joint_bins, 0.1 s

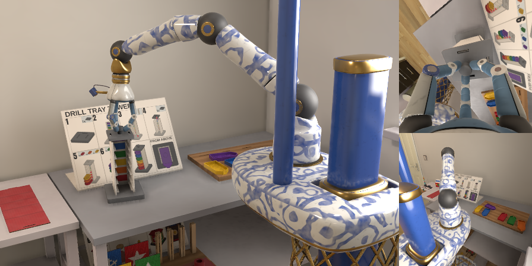R joints -36 46 5 64 5 68 96, 501 391 245, -7 12 -99, 51 -85 -14, 18, tips 0 -16 145, 15 9 145, -15 9 145. Torso joints 585. Base. Camera -950 909 688, 83 -47 -29, -50 -87 -2

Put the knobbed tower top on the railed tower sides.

128 129 128 129 128 127 128 37 128 128 128 128 128 128 128 128 128 128 128 128 128
